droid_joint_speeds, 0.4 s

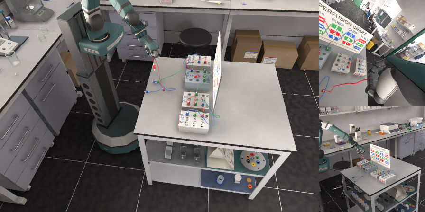R joints 17 5 124 14 0, 522 -124 389, 0 0 -100, 96 -29 0, 0, tips 17 37 106, 23 48 107, 7 45 63. Torso joints 822. Base. Camera 1007 -1030 1173, -30 58 -76, 91 41 -5

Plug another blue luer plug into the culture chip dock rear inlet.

[0.00, 0.00, 0.00, 0.00, 0.00, 0.99, 0.000, 0.000, 0.000, 0.000, 0.000, 0.000, 0.000, 0.000, 0.000, 0.000, 0.000, 0.000, 0.000]
